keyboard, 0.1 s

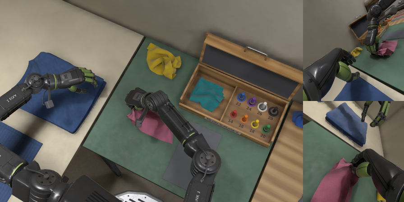R -128 1478 518, 1 100 0, -84 1 54, 0, tips 17 46 122, 21 60 125, 4 49 125, -12 49 122, -27 52 109. L -309 1388 576, 45 89 2, -81 42 -41, 36, tips 15 -21 124, 21 -72 126, 4 -72 125, -12 -73 121, -28 -75 109. Base. Camera 2371, -4 94 35, 100 4 0

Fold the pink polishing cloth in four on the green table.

R> r3
